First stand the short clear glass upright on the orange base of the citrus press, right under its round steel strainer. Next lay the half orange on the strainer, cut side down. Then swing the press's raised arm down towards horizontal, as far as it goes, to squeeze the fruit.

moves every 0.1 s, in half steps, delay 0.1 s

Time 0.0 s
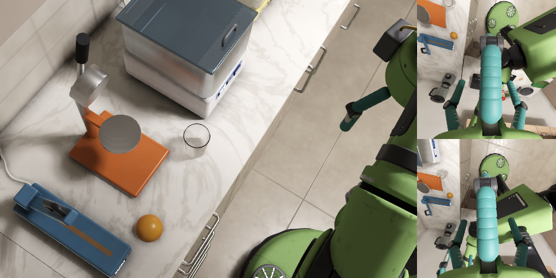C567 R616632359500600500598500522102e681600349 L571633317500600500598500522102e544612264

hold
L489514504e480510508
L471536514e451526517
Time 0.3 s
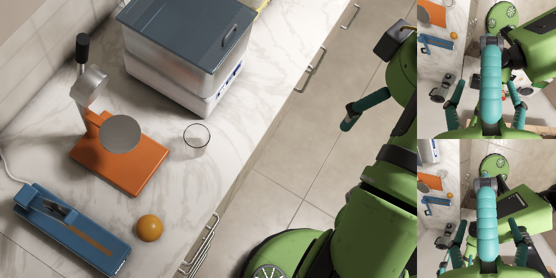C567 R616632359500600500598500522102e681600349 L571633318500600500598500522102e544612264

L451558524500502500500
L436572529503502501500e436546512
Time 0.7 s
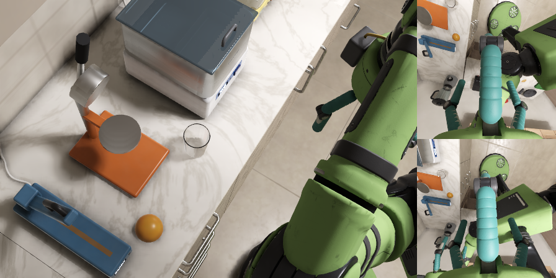C567 R616633359500600500598500522102e681600349 L561644322500600501598500521102e533619266

L426596536e434566513
L427598538504500505500e432574518
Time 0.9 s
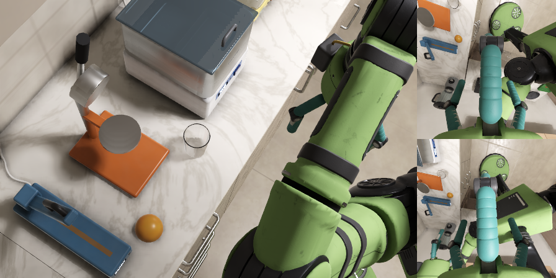C567 R616632359500600500598500522102e681600349 L555652325499600501598500521102e527625267

L426602540504500505500e438576518
L426604542505498507500e449572512
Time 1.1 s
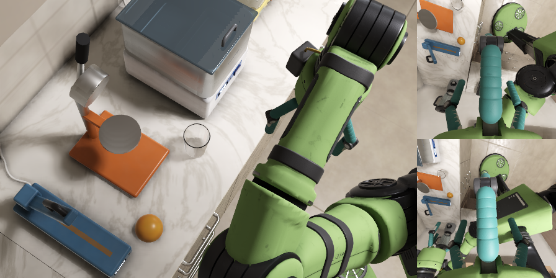C567 R616632359500600500598500522102e681600349 L549661328498600502598501521102e521631269

L428606541505498507500e465560503
L430606541506498509500e469560504
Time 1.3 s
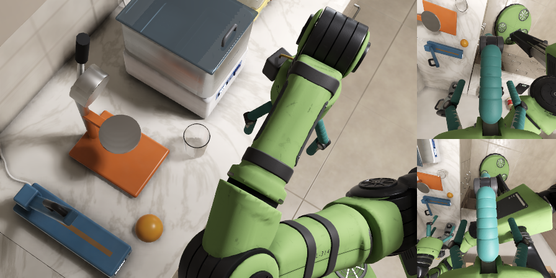C567 R616632359500600500598500522102e681600349 L542670332497600503598502522102e518637270

L434606541506498510500e470562505
L437608542508496510500e471566509
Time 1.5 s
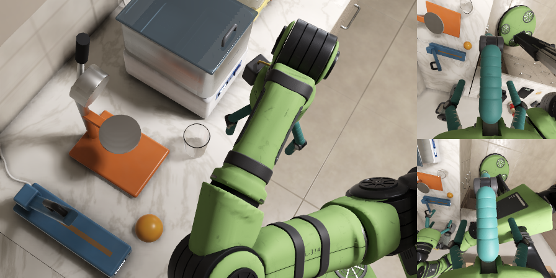C567 R616633359500600500598500522102e681600349 L536679335495600505597504522102e515642270

L440610543509494512500e481550505
L442612542510492513500e490530502
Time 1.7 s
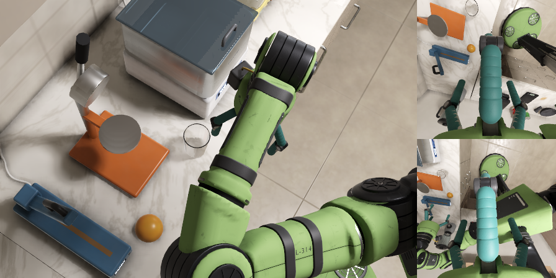C567 R616632359500600500598500522102e681600349 L531689339492599507597506524102e513648271

L444612544508492516500
L450614543509490518500
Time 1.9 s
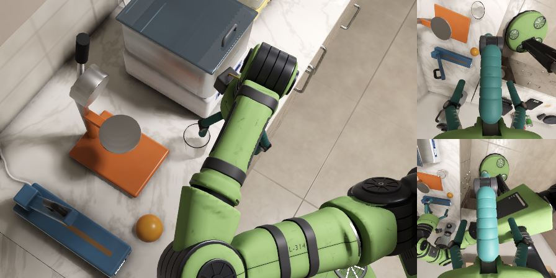C567 R616632359500600500598500522102e681600349 L527698343488599509596510526102e512649271

L457616545511490517500
L462618545512488519500
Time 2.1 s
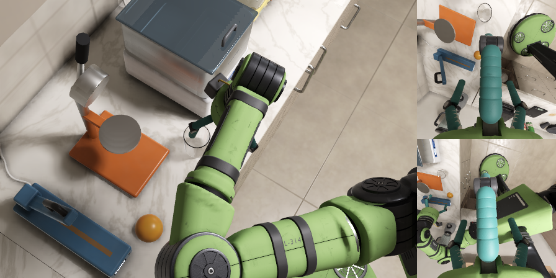C567 R616632359500600500598500522102e681600349 L523708347483598511595514529102e511652274

L466620546515486522500
L473622545516482524500
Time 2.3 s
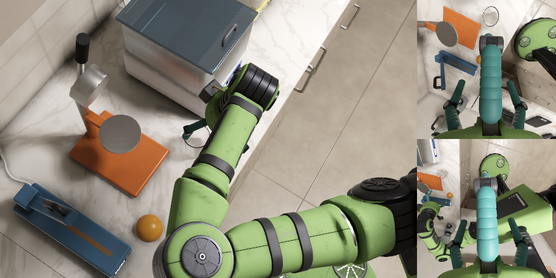C567 R616632359500600500598500522102e681600349 L520718351477596514593518533102e509656278

L482622546517480528500
L490622545518478529500
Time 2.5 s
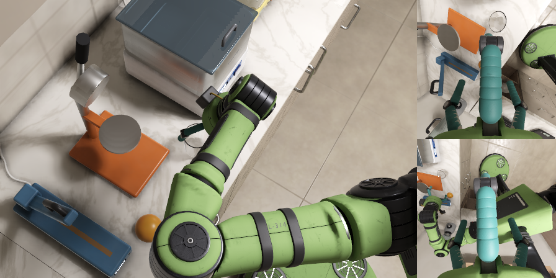C567 R616632359500600500598500522102e681600349 L518729354469594517589522539102e507664282

L499620546519476531500
L509618544520474533500e515660565
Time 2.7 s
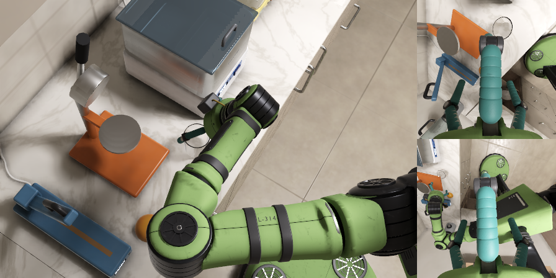C567 R616632359500600500598500522102e681600349 L518739358460590519585528545102e506676288

L518610540520474533500
L525600537520474533500
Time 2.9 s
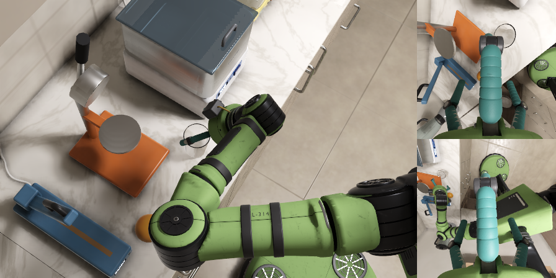C567 R616632359500600500598500522102e681600349 L519749362451585521578533553102e508690293

L531584531518476529500e541600570
L530564521514480525500e525544580
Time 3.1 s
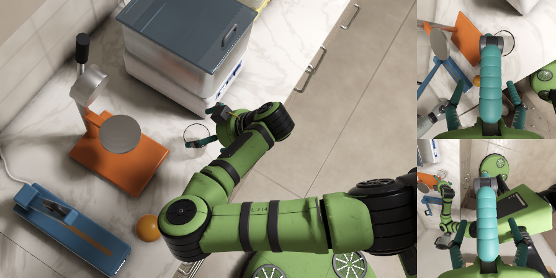C567 R616632359500600500598500522102e681600349 L522757365442579521571536560102e512701299

L524544516510484520500e511500588
L518534512508488516500e508484585
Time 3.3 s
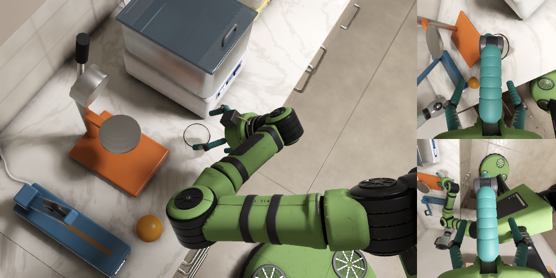C567 R616632359500600500598500522102e681600349 L524762367436574521565538565102e513702306

L517534510508488514500e514492578
L522540511509486518500e528508581
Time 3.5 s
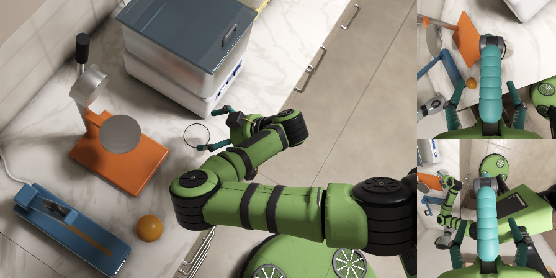C567 R616632359500600500598500522102e681600349 L526764368432571521561539568102e514701313

L529546514510484520500e543524588
L536548516513482521500e555534586
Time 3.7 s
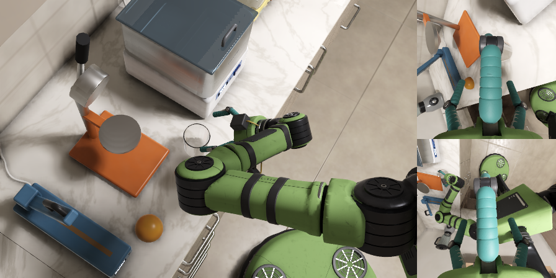C567 R616632359500600500598500522102e681600349 L528768369427566519556540572102e517702320

L536542516512484519500e558538572
L528530511508488514500e544530547
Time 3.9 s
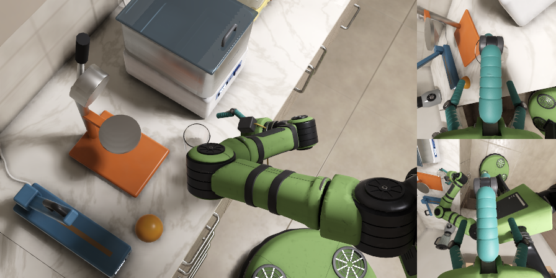C567 R616632359500600500598500522102e681600349 L531772370422560518549541577102e523705327

hold
hold
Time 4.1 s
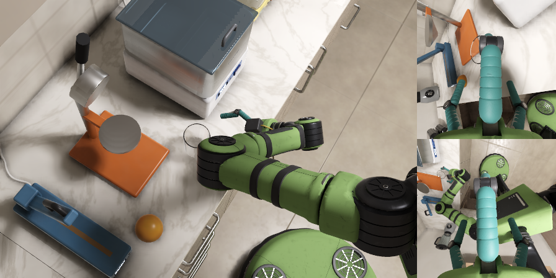C567 R616633359500600500598500522102e681600349 L533774371420558517546541579102e526708330

L499500498500500500500
hold
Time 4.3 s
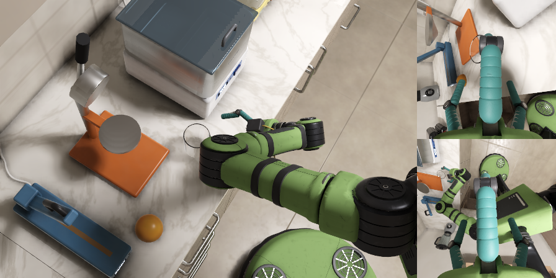C567 R616632359500600500598500522102e681600349 L533774371420557517546541579102e526708330

L500500500
L487512505e498492505
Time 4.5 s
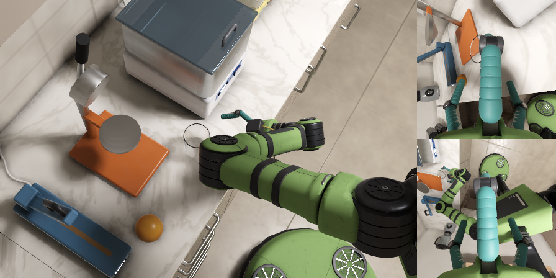C567 R616632359500600500598500522102e681600349 L533774371420557517546541579102e526708330

L469526508e496484512
L449540512e495474519
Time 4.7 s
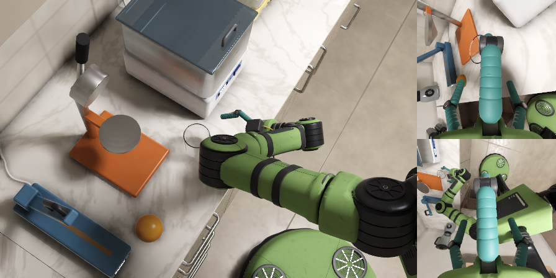C567 R616632359500600500598500522102e681600349 L531776371420557517546541579102e525707331

L439546514e497474520
L441542513e499476520
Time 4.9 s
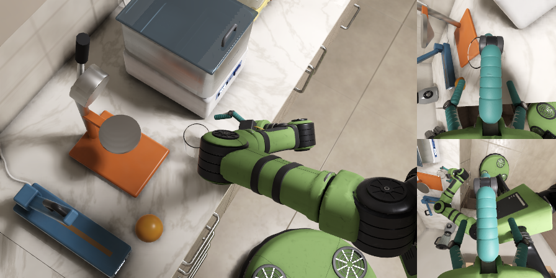C567 R616632359500600500598500522102e681600349 L526780372420557517546541579102e525704333

L451532511e500480517
L468518506e499484513
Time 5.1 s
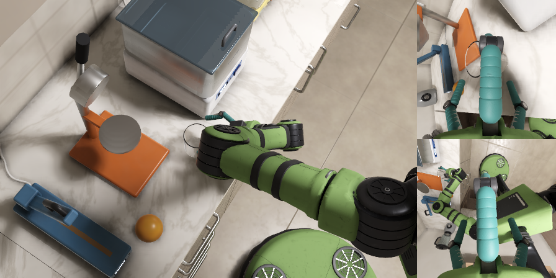C567 R616632359500600500598500522102e681600349 L521783374420557517546541579102e525703334

L484508504
hold
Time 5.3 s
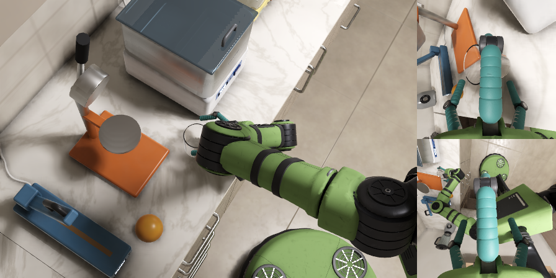C567 R616633359500600500598500522102e681600349 L519784374420557517546541579102e525702335

hold
hold
L500500500500500500460
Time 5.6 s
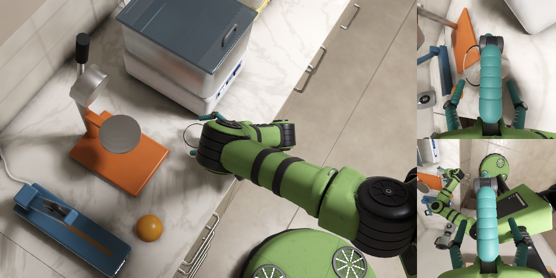C567 R616632359500600500598500522102e681600349 L519784374420557517546541579102e525701335

L500500500500500500460
L500500500500500500460
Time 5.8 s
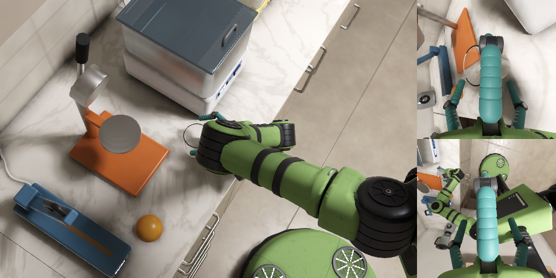C567 R616632359500600500598500522102e681600349 L519784374420557517546541579094e525701335

L500500500500500500460
L499500498500500500490
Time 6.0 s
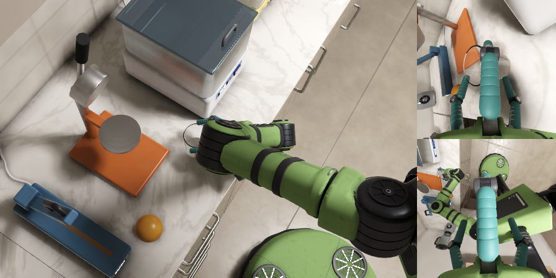C567 R616632359500600500598500522102e681600349 L519784374420557517546541579081e525701335

L499500498500500500490
L497492499500498500490
L488470498500496500500
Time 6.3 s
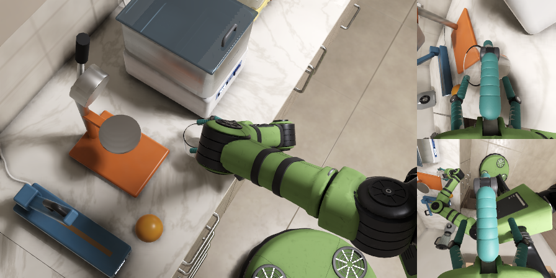C567 R616633359500600500598500522102e681600349 L519784374420557517546541579081e525701335

L471450497500490500500
L435448489500478500500
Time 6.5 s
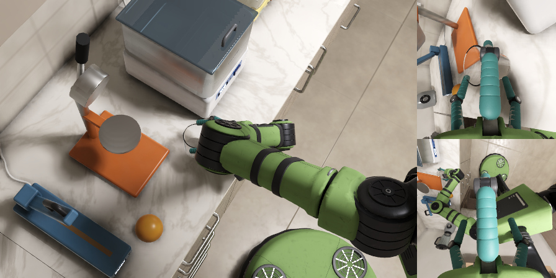C567 R616633359500600500598500522102e681600349 L518782374420558516545541579081e523699334

L404462480500466500500
L382482474501460502500
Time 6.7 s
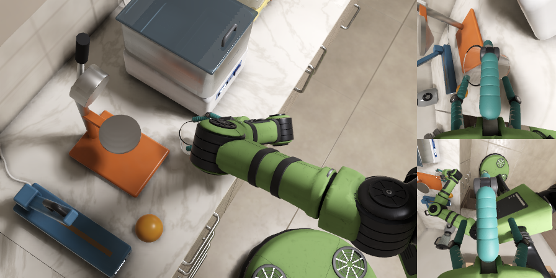C567 R616632359500600500598500522102e681600349 L513777373419558510540541582081e520696332

L379498472501464502500
L383506475501474502500
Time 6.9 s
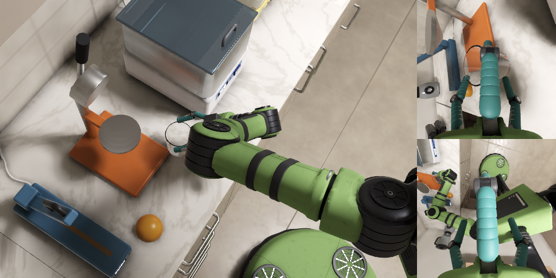C567 R616632359500600500598500522102e681600349 L502776371418558500529541586081e518694330

L394506482
L415504486500494500500
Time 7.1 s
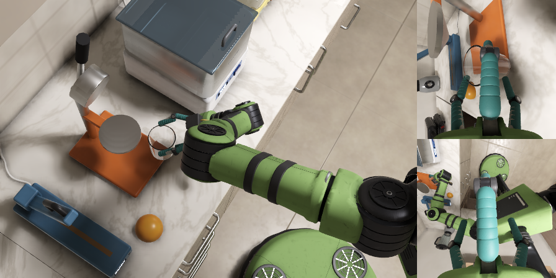C567 R616633359500600500598500522102e681600349 L492777369418557494522541588081e517694327

L439500492500498500500
L468500495
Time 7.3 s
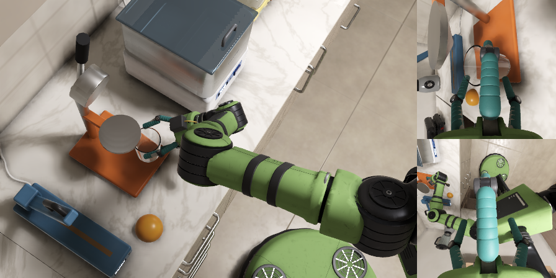C567 R616632359500600500598500522102e681600349 L485777368419558493521541589081e516693326

hold
hold
